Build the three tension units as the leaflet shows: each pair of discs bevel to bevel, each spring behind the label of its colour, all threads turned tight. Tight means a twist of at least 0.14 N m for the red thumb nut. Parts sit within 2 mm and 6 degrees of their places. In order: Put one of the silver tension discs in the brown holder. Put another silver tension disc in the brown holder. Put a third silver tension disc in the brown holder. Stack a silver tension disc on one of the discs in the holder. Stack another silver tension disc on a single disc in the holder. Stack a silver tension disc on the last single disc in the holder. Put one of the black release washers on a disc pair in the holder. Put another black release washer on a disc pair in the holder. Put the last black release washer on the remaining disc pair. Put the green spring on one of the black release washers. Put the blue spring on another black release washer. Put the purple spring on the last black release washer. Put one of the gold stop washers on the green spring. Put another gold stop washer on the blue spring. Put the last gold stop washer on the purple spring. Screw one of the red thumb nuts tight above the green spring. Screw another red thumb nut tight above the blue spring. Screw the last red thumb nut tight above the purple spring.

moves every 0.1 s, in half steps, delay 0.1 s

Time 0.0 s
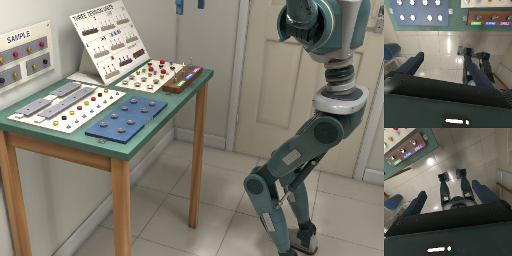C527 R558567684500600500555500584110e612526734 L500569586499600499554501584110e562528546

hold
B500501501
B501504502
B503508503
B505513505
B506517508
B507520510
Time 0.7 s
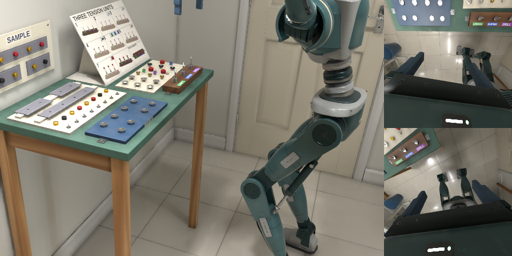C527 R555567682500600500554500584110e608526732 L498569583499600499553501585110e560528543

B508524511
B509527512
B509530513
B510532515
B511535516
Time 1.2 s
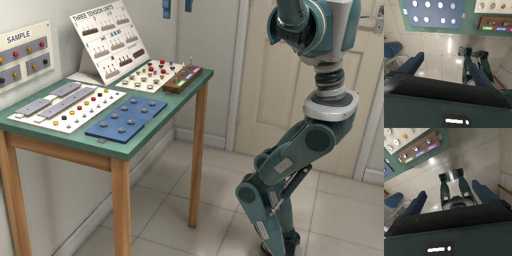C527 R542567670500600500550500586110e594526722 L490569569499600499549501587110e554528531

B512537517
B513538517
B513539518
B513540518
B513540518
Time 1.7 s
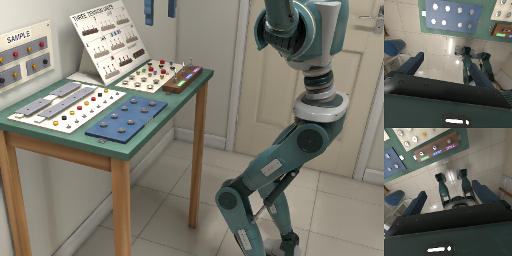C527 R525567651500600500545500589110e573526706 L479569547499600499544501590110e545528513

B512539518
B512538518
B512537517
B512535516
B511533515
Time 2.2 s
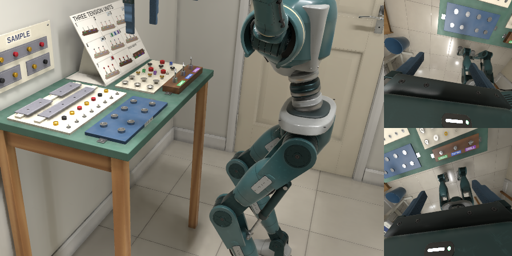C527 R508567630500600500539500592110e552526688 L469569523499600499538501593110e537528494

B510531514
B509528513
B508524511
B507521509
B506517508
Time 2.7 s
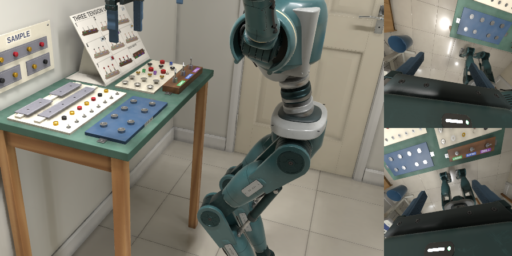C527 R495567613500600500534500594110e537526673 L462569504500600500533501594110e531528478

B504513507
B503509505
B502505502
hold
hold
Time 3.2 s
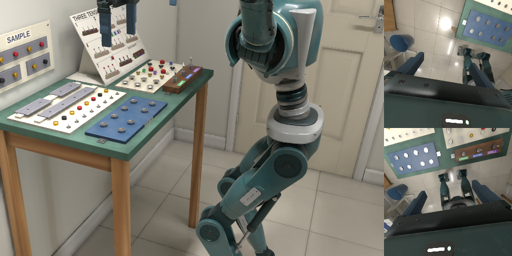C527 R491567606500600500532500595110e531526667 L459569496500600499531501595110e529528472

hold
hold
hold
hold
hold
R496512504500500500460
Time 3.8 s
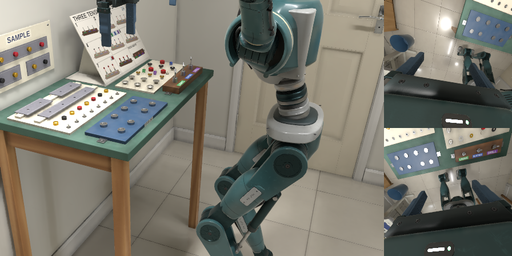C527 R491567606500600500532500595110e531526667 L459569496500600499531501595110e529528472

R489528509500500500460
R478552518500500500460
R469574525500502500460
R463588528500502500460
R461592530500500500460e481540522
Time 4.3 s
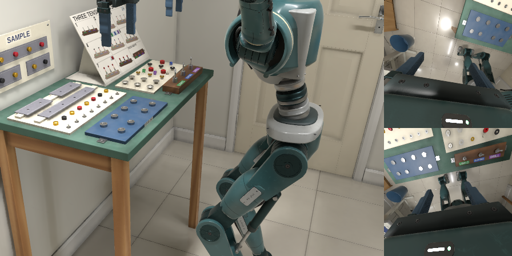C527 R486579610500600500533500594072e528531670 L459569496500600499531501595110e529528472

R460594532500500500468e482540518
R460594532e482542518
R460596532e480546516
R461594530
R461594530
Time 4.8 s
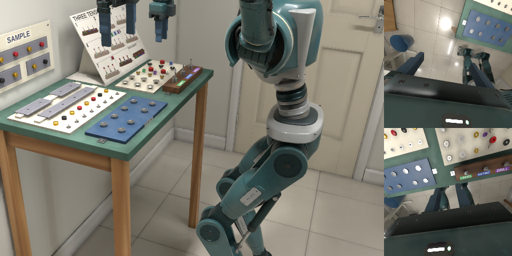C527 R475604618500600500533500594036e523542675 L459569496499600499531501595110e529528472

R463594528
R467600527500502500500
R472600521
R480598514e484546498
R489590509e488536497
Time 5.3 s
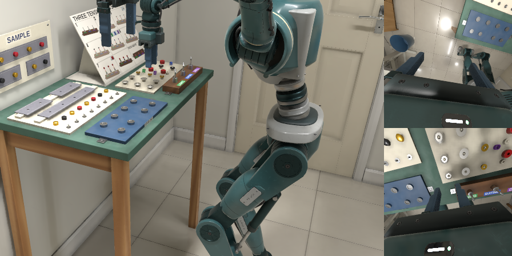C527 R466630625501600500534499594036e517557677 L459569496500600499531501595110e529528472

R495568506e490530497
R498544502
R500520500
hold
hold
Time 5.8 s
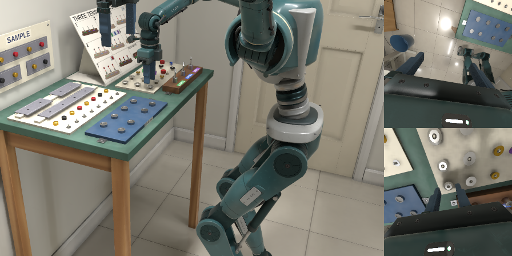C527 R465644626500600500534500594036e515564676 L459569496500600499531501595110e529528472

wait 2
R502512498500502502500
R504524498
R504526500
R500520500
R498512500
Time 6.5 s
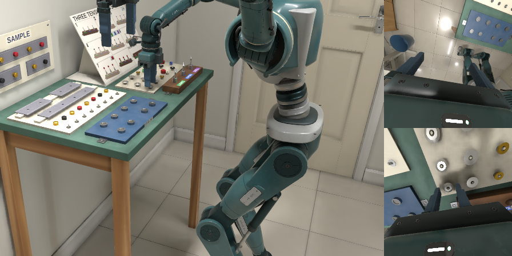C527 R466647626500600500535500594036e515566676 L459569496500600499531501595110e529528472

R500506500
hold
R500500500500500500485
R500500500
hold
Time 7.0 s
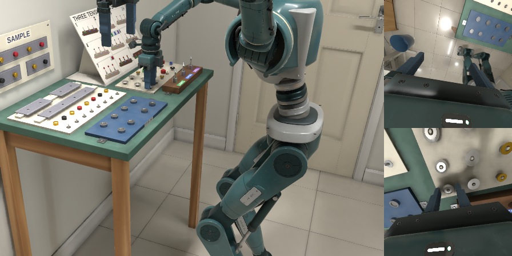C527 R466649626499600500535500594034e514567676 L459569496500600499531501595110e529528472

hold
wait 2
R500488500
R502472500
R511446505
R527430511
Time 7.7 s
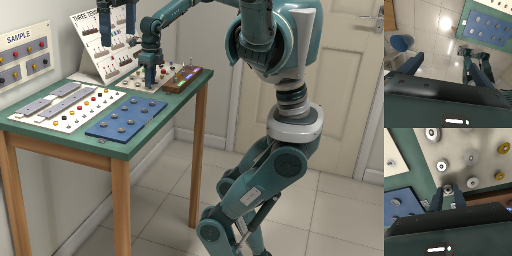C527 R466646626500600500535500594025e515566676 L459569496500600499531501595110e529528472

R550428520
R572440526
R581462531e553462548
R579484529
R558502520
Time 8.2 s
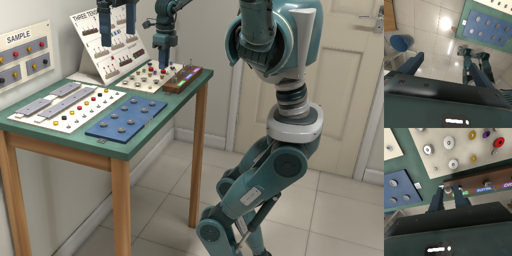C527 R480631631499600500535500594025e525555687 L459569496500600499531501595110e529528472

R533512512
R513512505
hold
hold
hold
hold
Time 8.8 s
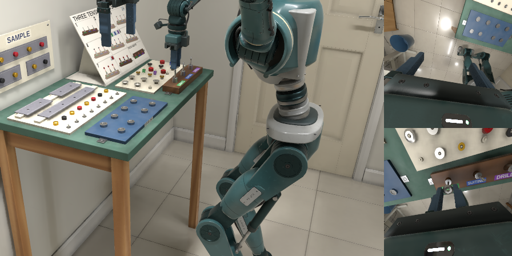C527 R489632634499600500535500594025e530554692 L459569496500600499531501595110e529528472

R500504502
R500508502
R500512502
R500514500
R500526500
R500538500
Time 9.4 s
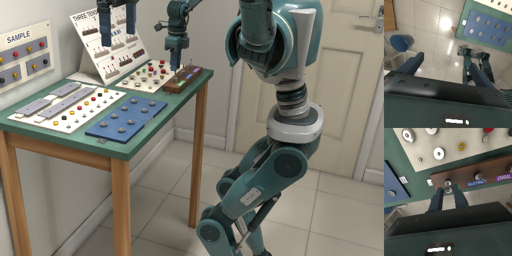C527 R489634634500600500535500594025e530555692 L459569496500600499531501595110e529528472

R500540500
R500532500
R500518500
hold
hold
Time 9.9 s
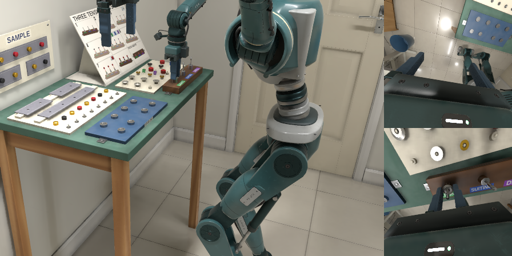C527 R489642634499600500535500594025e528560692 L459569496500600499531501595110e529528472

hold
R500500500500500500511
hold
hold
hold
R500494500
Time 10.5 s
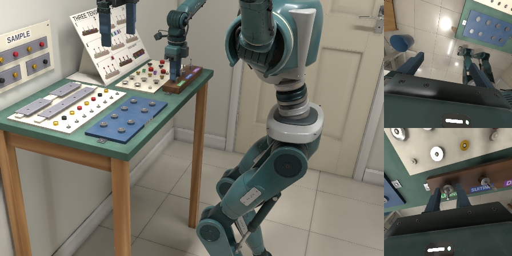C527 R489642635499600500535500594036e528560692 L459569496500600499531501595110e529528472

R500480500
R494458499
R482436498
R458446493e490474479
R425478490
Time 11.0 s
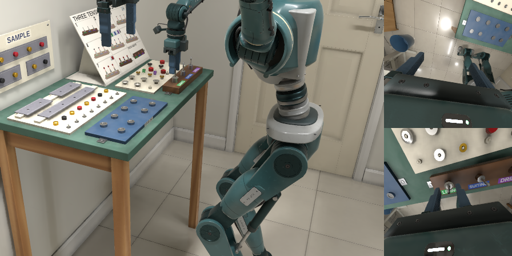C527 R487634634499600500535500594036e529556692 L459569496500600499531501595110e529528472

R403512487
R397530487
R401538487
R409542488
R429542490
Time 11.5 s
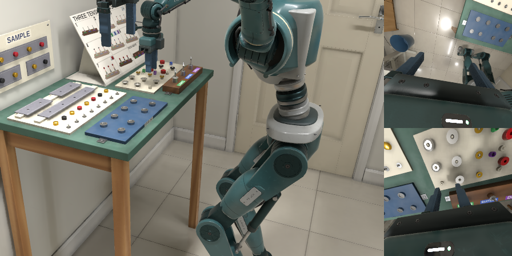C527 R464636631500600500535500594036e518561679 L459569496499600499531501595110e529528472

R458536493
R482526498
hold
hold
hold
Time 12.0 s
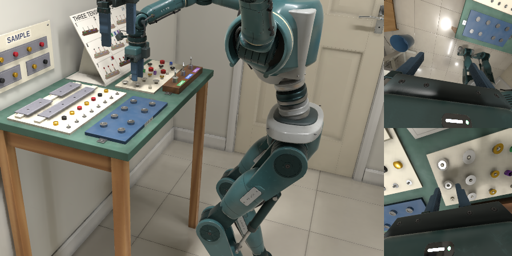C527 R454643630500600500535500594036e512568672 L459569496499600499531501595110e529528472

hold
hold
R500514500
R500526502
R500528500
R500522500
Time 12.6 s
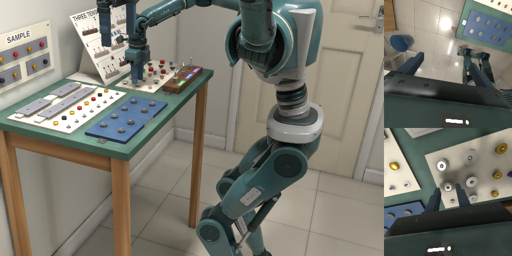C527 R453647630500600500535500594036e512570672 L459569496500600499531501595110e529528472

R500514500
hold
R500502500
R500500500500500500485
R500500500
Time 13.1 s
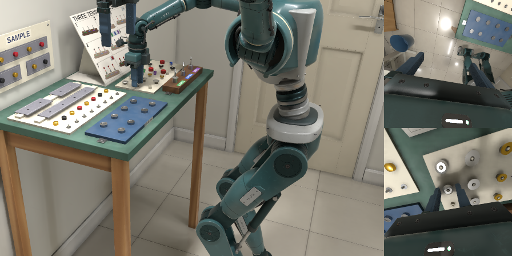C527 R454649630500600500535500594036e512571671 L459569496500600499531501595110e529528472

hold
hold
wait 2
R500488500
R502472502
R515452510e514462518
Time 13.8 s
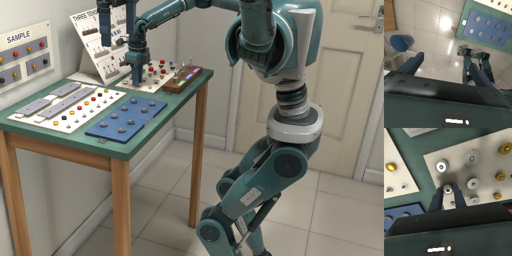C527 R454646630499600500535500594025e512570672 L459569496500600499531501595110e529528472

R534440520
R561446535
R580462545
R587472552
R589474552
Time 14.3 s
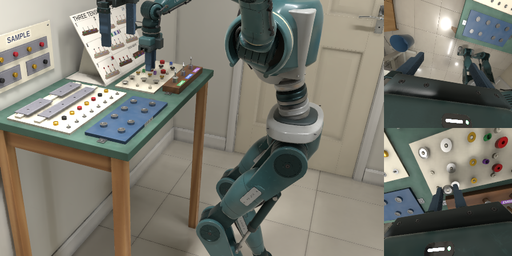C527 R467635638499600500535500594025e520561683 L459569496500600499531501595110e529528472

R589476552
R589480552e576480559
R587490550
R578498545
R555510532
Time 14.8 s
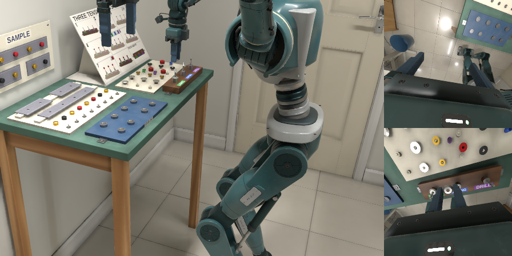C527 R490630651499600500535500594025e540555700 L459569496500600499531501595110e529528472

R530516517
R513514505
hold
R500500500500500498500
hold
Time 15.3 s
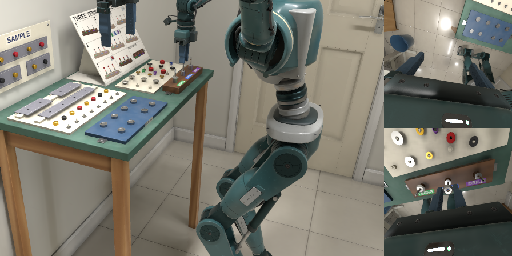C527 R496633654500600500535500594025e547557705 L459569496500600499531501595110e529528472

hold
hold
R498502500
R498504500
R498506500
R500512500
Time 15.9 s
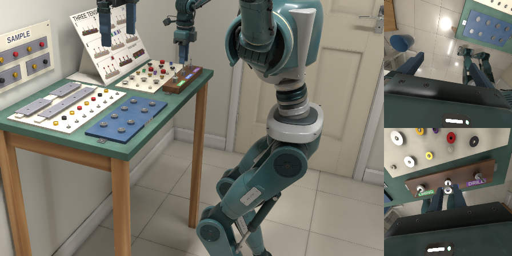C527 R496633654500600500535500594025e547557705 L459569496500600499531501595110e529528472

R500526500
R500538500
R500540500
R500532500
R500518500
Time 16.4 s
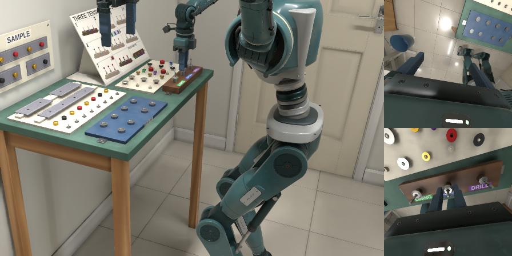C527 R496642654500600500535500594025e545561705 L459569496500600499531501595110e529528472

R500506500
hold
hold
R500500500500500500511
hold
hold
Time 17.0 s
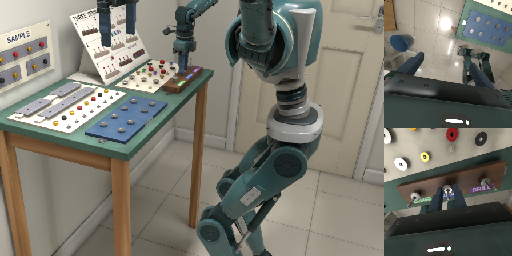C527 R496642654500600500535500594029e544562705 L459569496500600499531501595110e529528472

hold
R500492500
R500480500e504484498
R496460498
R487436495
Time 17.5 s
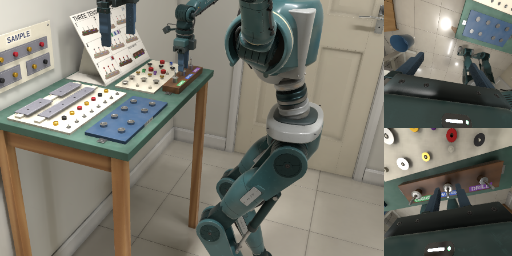C527 R496640654500600500535500594036e545560705 L459569496500600499531501595110e529528472

R461440486
R428472474
R407502466
R399516463
R399520463e425512435
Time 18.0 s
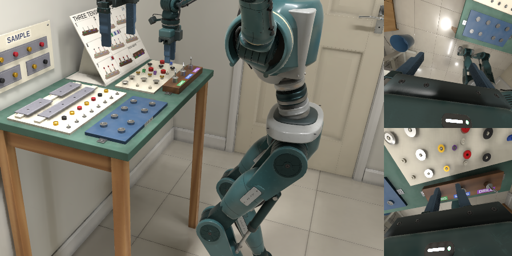C527 R480631649501600500535499594036e536557698 L459569496500600499531501595110e529528472

R399524463
R399524463
R399524463
R403526465
R411528468
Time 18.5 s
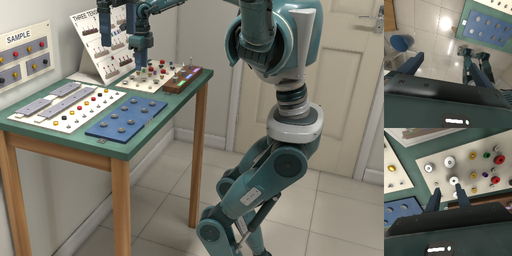C527 R454637639501600500535499594036e517563679 L459569496499600499531501595110e529528472

R430528474
R457528485
R480522496
R494512501
R498504500
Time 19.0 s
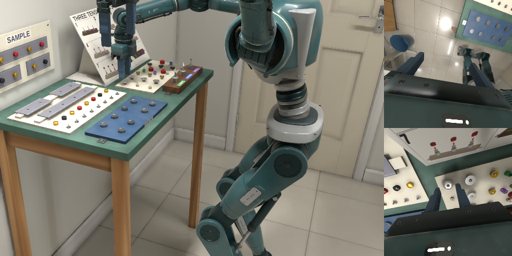C527 R441643634501600500535499594036e508573663 L459569496500600499531501595110e529528472

hold
R500500500
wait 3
R502512500
R502524502
R502528502
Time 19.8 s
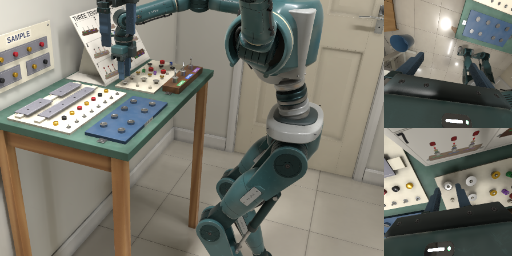C527 R441645634501600500535499594036e508573663 L459569496500600499531501595110e529528472

R500524500
R500514498
R500506500
hold
R500500500500500500485
R500500500
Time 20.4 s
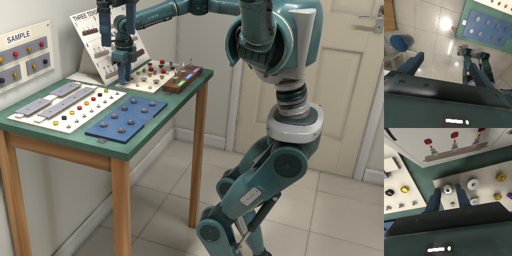C527 R441649634500600500535499594036e508576663 L459569496500600499531501595110e529528472

hold
hold
hold
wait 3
R500486500
R504470502
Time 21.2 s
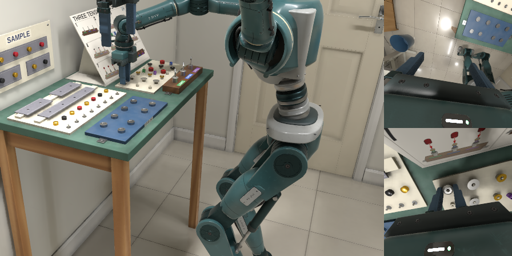C527 R441649634501600500535499594025e508576663 L459569496500600499531501595110e529528472

R517452512
R538446522
R560454539
R579470551e553456586
R588480558e563460587
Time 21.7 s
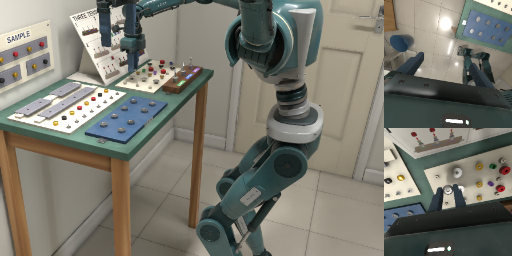C527 R451638640500600501535499594025e513567673 L459569496500600499531501595110e529528472

R592484558e568468582
R590484558e572476576
R590484558e577482571
R590482558e580484563
R590484558
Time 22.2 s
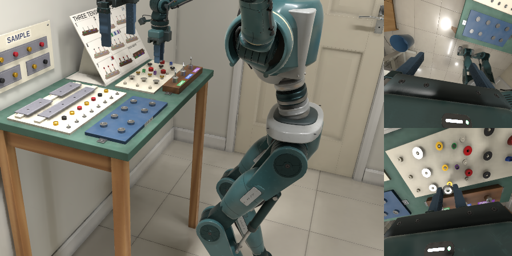C527 R474633655500600500535500594025e531559695 L459569496500600499531501595110e529528472

R590486560
R590488558
R586494556
R577500551
R554510536
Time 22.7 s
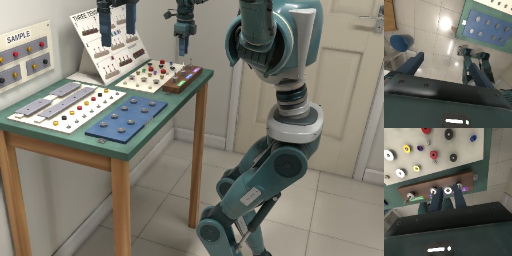C527 R498630670500600500535500594025e556559709 L459569496500600499531501595110e529528472

R530516519
R511514507
hold
R500500500
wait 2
R500502500
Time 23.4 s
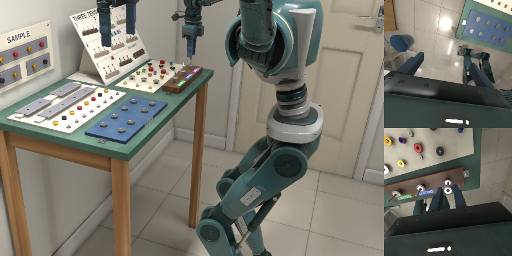C527 R503632674500600500535500594025e565562713 L459569496500600499531501595110e529528472

R502506500
R502510500
R500514500e494496497
R500526500
R500538500
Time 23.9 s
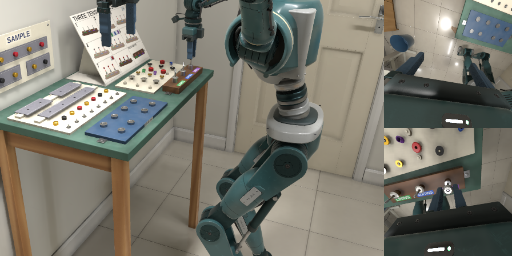C527 R503635674501600500535500594025e565562713 L459569496500600499531501595110e529528472

R500540500
R500534500
R500518500
R500506500
hold
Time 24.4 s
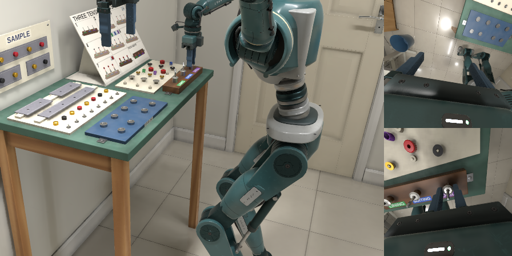C527 R504643674501600500535500594025e563565713 L459569496500600499531501595110e529528472

hold
R500500500500500500511
hold
hold
hold
R500492500
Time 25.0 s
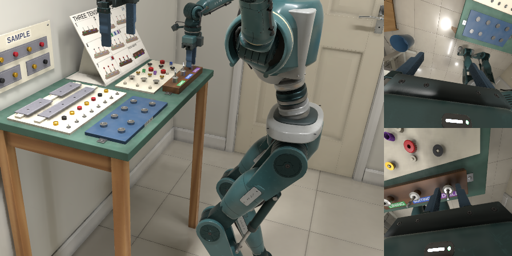C527 R504643674500600500535500594036e563565713 L459569496500600499531501595110e529528472

R500480500
R494458495
R489436489
R469440468
R446468442e425466468
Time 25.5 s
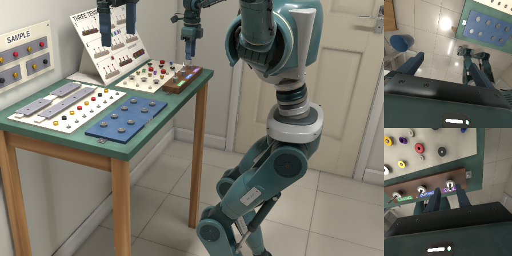C527 R502632672500600500535500594036e564562712 L459569496500600499531501595110e529528472

R428496426
R424508421
R426518420
R428530422
R432538426e414512436
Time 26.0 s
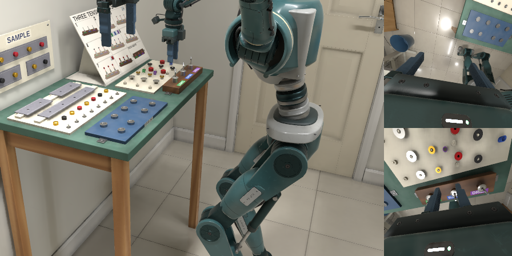C527 R483633653501600501535499594036e540557701 L459569496499600499531501595110e529528472

R435542433
R449540448
R471536471
R487524489
R496512498
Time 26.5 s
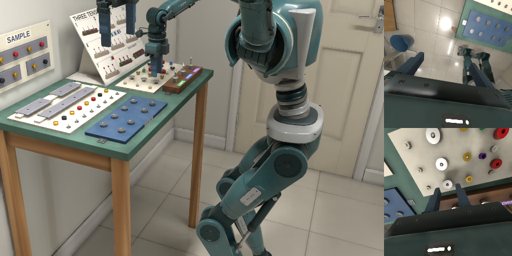C527 R471643639501600501535499594036e523562687 L459569496500600499531501595110e529528472

hold
hold
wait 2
R502512502
R502522502500498502500
R502526502
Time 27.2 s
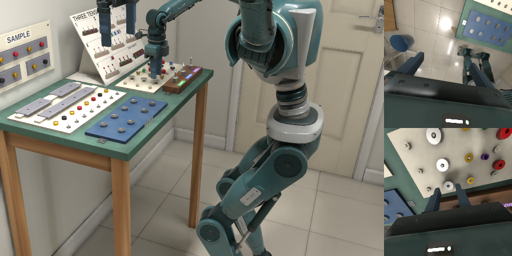C527 R470644639500600500535499594036e522564687 L459569496500600499531501595110e529528472

R500520500
R500512500
hold
hold
R500500500500500500485
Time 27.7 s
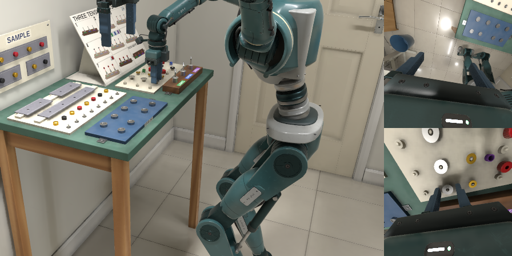C527 R471649640500600500534500594036e522566687 L459569496500600499531501595110e529528472

hold
hold
hold
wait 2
R500490500
R500476498
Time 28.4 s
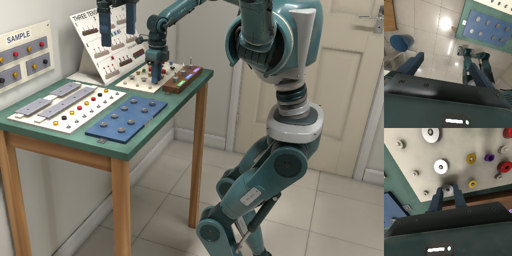C527 R471649640500600500534500594025e522566687 L459569496500600499531501595110e529528472

R506454497
R519438496
R539432492
R556438484e531454515
R566458481
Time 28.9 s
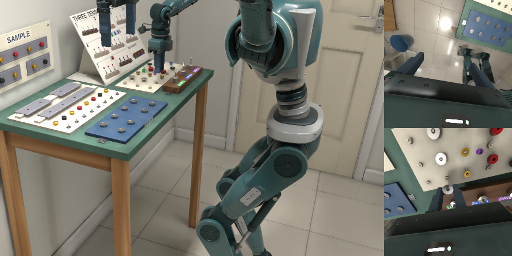C527 R475636639499600500534500594025e526559689 L459569496500600499531501595110e529528472

R566478481
R550498487
R527508493
R510510497
R504504498
